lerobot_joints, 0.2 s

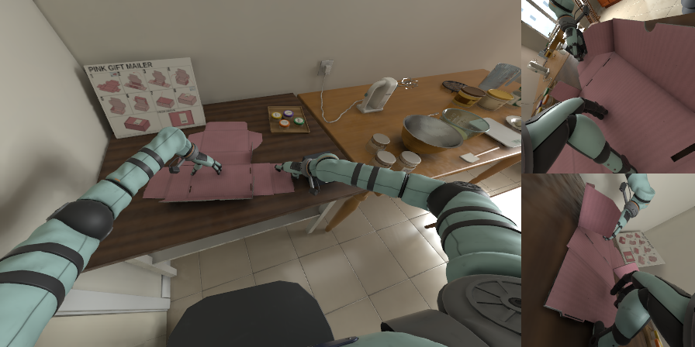R joints 48 60 -61 92 73 -21 -14, 559 -216 8, 34 4 -94, 53 82 22, 31, tips 12 9 92, 13 68 91, 5 37 63. L joints 65 25 -44 53 96 -81 -40, 610 101 23, 11 20 -97, -6 98 19, 81, tips 13 11 103, 18 -89 104, 4 -89 104. Torso joints 214. Base. Head -11 43. Camera 152 -18 579, 59 -14 -79, -19 -98 3
{"right_j1.pos": 47.8, "right_j2.pos": 60.5, "right_j3.pos": -61.4, "right_j4.pos": 91.7, "right_j5.pos": 72.8, "right_j6.pos": -20.7, "right_j7.pos": -13.7, "right_grip.pos": 39, "right_thumb_x.pos": 12.2, "right_thumb_y.pos": 8.8, "right_thumb_z.pos": 91.6, "right_index_x.pos": 13.2, "right_index_y.pos": 68.1, "right_index_z.pos": 91.1, "right_middle_x.pos": 5.3, "right_middle_y.pos": 36.9, "right_middle_z.pos": 62.5, "left_j1.pos": 65.3, "left_j2.pos": 24.9, "left_j3.pos": -43.5, "left_j4.pos": 52.6, "left_j5.pos": 96.4, "left_j6.pos": -81.2, "left_j7.pos": -39.8, "left_grip.pos": 100, "left_thumb_x.pos": 12.7, "left_thumb_y.pos": 10.7, "left_thumb_z.pos": 103.2, "left_index_x.pos": 17.7, "left_index_y.pos": -88.9, "left_index_z.pos": 103.7, "left_middle_x.pos": 3.8, "left_middle_y.pos": -89.0, "left_middle_z.pos": 104.3, "t1.pos": 213.7, "forward.pos": 0.0, "left.pos": 0.0, "turn_left.pos": 0.0, "pan.pos": -11.0, "tilt.pos": 43.4}

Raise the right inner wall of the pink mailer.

{"right_j1.pos": 48.7, "right_j2.pos": 62.4, "right_j3.pos": -63.0, "right_j4.pos": 92.9, "right_j5.pos": 78.8, "right_j6.pos": -13.9, "right_j7.pos": -20.4, "right_grip.pos": 35, "right_thumb_x.pos": 17.8, "right_thumb_y.pos": 12.1, "right_thumb_z.pos": 90.3, "right_index_x.pos": 13.2, "right_index_y.pos": 68.0, "right_index_z.pos": 91.5, "right_middle_x.pos": 5.3, "right_middle_y.pos": 36.9, "right_middle_z.pos": 61.8, "left_j1.pos": 66.0, "left_j2.pos": 23.4, "left_j3.pos": -44.9, "left_j4.pos": 49.4, "left_j5.pos": 95.2, "left_j6.pos": -81.7, "left_j7.pos": -40.0, "left_grip.pos": 100, "left_thumb_x.pos": 12.7, "left_thumb_y.pos": 10.3, "left_thumb_z.pos": 103.3, "left_index_x.pos": 17.7, "left_index_y.pos": -88.9, "left_index_z.pos": 103.7, "left_middle_x.pos": 6.6, "left_middle_y.pos": -101.1, "left_middle_z.pos": 104.3, "t1.pos": 212.8, "forward.pos": 0.0, "left.pos": 0.0, "turn_left.pos": 0.0, "pan.pos": -10.8, "tilt.pos": 43.4}
